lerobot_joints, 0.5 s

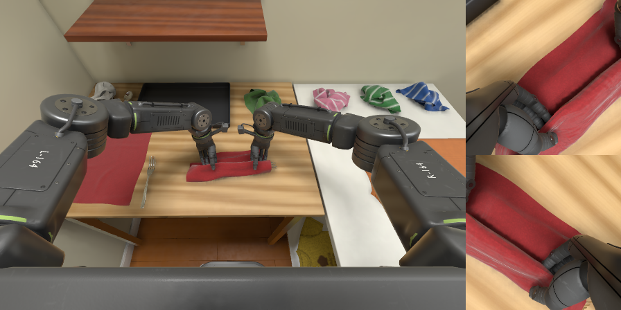R joints 68 20 -100 66 89 -71 47, 476 -78 880, -74 6 -67, 67 2 -74, 10, tips 13 29 104, 17 52 106, 3 52 105, -11 52 102, -24 53 92. L joints 77 19 -116 68 104 -60 51, 475 68 882, -73 -15 -66, -67 -2 74, 12, tips 12 -28 104, 17 -52 105, 3 -53 105, -11 -53 102, -23 -53 92. Torso joints 846. Base. Head 0 57. Camera 125 0 1502, 54 0 -84, 0 -100 0
{"right_j1.pos": 68.5, "right_j2.pos": 20.1, "right_j3.pos": -99.6, "right_j4.pos": 65.9, "right_j5.pos": 88.7, "right_j6.pos": -71.1, "right_j7.pos": 47.5, "right_grip.pos": 13, "right_thumb_x.pos": 12.6, "right_thumb_y.pos": 28.8, "right_thumb_z.pos": 104.2, "right_index_x.pos": 17.3, "right_index_y.pos": 51.8, "right_index_z.pos": 105.6, "right_middle_x.pos": 3.5, "right_middle_y.pos": 52.1, "right_middle_z.pos": 105.4, "right_ring_x.pos": -10.5, "right_ring_y.pos": 51.7, "right_ring_z.pos": 102.2, "right_little_x.pos": -23.7, "right_little_y.pos": 52.8, "right_little_z.pos": 92.1, "left_j1.pos": 77.0, "left_j2.pos": 18.6, "left_j3.pos": -115.6, "left_j4.pos": 67.6, "left_j5.pos": 103.5, "left_j6.pos": -60.0, "left_j7.pos": 51.3, "left_grip.pos": 15, "left_thumb_x.pos": 12.4, "left_thumb_y.pos": -27.7, "left_thumb_z.pos": 104.2, "left_index_x.pos": 17.5, "left_index_y.pos": -51.8, "left_index_z.pos": 105.3, "left_middle_x.pos": 3.4, "left_middle_y.pos": -52.7, "left_middle_z.pos": 105.3, "left_ring_x.pos": -10.7, "left_ring_y.pos": -52.8, "left_ring_z.pos": 102.1, "left_little_x.pos": -23.1, "left_little_y.pos": -53.4, "left_little_z.pos": 91.7, "t1.pos": 845.9, "forward.pos": 0.0, "left.pos": 0.0, "turn_left.pos": 0.0, "pan.pos": 0.0, "tilt.pos": 57.2}

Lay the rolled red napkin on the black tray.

{"right_j1.pos": 69.2, "right_j2.pos": 21.3, "right_j3.pos": -99.6, "right_j4.pos": 68.4, "right_j5.pos": 88.7, "right_j6.pos": -71.6, "right_j7.pos": 48.8, "right_grip.pos": 36, "right_thumb_x.pos": 12.6, "right_thumb_y.pos": 18.9, "right_thumb_z.pos": 104.6, "right_index_x.pos": 17.4, "right_index_y.pos": 59.7, "right_index_z.pos": 105.5, "right_middle_x.pos": 3.4, "right_middle_y.pos": 60.6, "right_middle_z.pos": 105.7, "right_ring_x.pos": -10.6, "right_ring_y.pos": 60.5, "right_ring_z.pos": 102.3, "right_little_x.pos": -23.2, "right_little_y.pos": 61.9, "right_little_z.pos": 92.1, "left_j1.pos": 77.9, "left_j2.pos": 19.2, "left_j3.pos": -115.6, "left_j4.pos": 69.4, "left_j5.pos": 103.2, "left_j6.pos": -60.4, "left_j7.pos": 52.0, "left_grip.pos": 38, "left_thumb_x.pos": 13.0, "left_thumb_y.pos": -18.9, "left_thumb_z.pos": 104.8, "left_index_x.pos": 17.5, "left_index_y.pos": -60.3, "left_index_z.pos": 105.4, "left_middle_x.pos": 3.4, "left_middle_y.pos": -60.5, "left_middle_z.pos": 105.3, "left_ring_x.pos": -10.7, "left_ring_y.pos": -61.5, "left_ring_z.pos": 102.1, "left_little_x.pos": -23.2, "left_little_y.pos": -62.8, "left_little_z.pos": 91.7, "t1.pos": 846.1, "forward.pos": -0.1, "left.pos": 0.0, "turn_left.pos": 0.0, "pan.pos": -0.1, "tilt.pos": 57.2}
